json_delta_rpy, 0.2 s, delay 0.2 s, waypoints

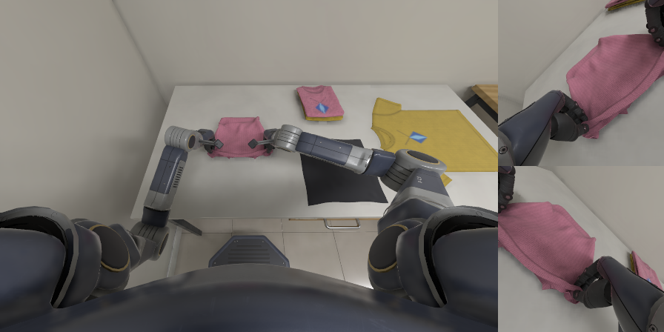R 521 -83 821, 1 0 -100, 99 17 1, 2, tips 15 38 125, 21 55 126, 4 55 126, -12 52 122, -28 56 109. L 520 164 820, 1 0 -100, -98 17 -1, 0, tips 15 -39 125, 21 -56 126, 4 -53 126, -12 -55 122, -28 -57 109. Base. Head 0 60. Camera 98 0 1409, 50 0 -87, 0 -100 0

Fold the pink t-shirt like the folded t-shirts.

{"right": {"position": {"x": 0.7, "y": -1.0, "z": -2.7}, "rotation": {"roll": -0.4, "pitch": 0.6, "yaw": 0.3}, "grip": 0.00, "thumb": {"thumb_x": 1.0, "thumb_y": 11.5, "thumb_z": -3.1}, "index": {"index_x": 0.1, "index_y": -9.1, "index_z": -1.7}, "middle": {"middle_x": -0.2, "middle_y": -6.5, "middle_z": -1.2}, "ring": {"ring_x": 0.0, "ring_y": -5.0, "ring_z": 0.0}, "little": {"little_x": -0.1, "little_y": -6.5, "little_z": 0.0}}, "left": {"position": {"x": 0.8, "y": 0.9, "z": -3.6}, "rotation": {"roll": 0.2, "pitch": 0.4, "yaw": -0.5}, "thumb": {"thumb_x": 1.1, "thumb_y": -17.0, "thumb_z": -5.4}, "index": {"index_x": -0.6, "index_y": 9.7, "index_z": -2.5}, "middle": {"middle_x": -0.2, "middle_y": 6.8, "middle_z": -2.6}, "ring": {"ring_x": 0.0, "ring_y": 8.1, "ring_z": 0.1}, "little": {"little_x": -0.1, "little_y": 7.5, "little_z": 0.0}}, "base": {"forward": -0.4, "left": 0.0, "turn_left": 0.0}, "head": {"pan": 0.1, "tilt": -0.1}}
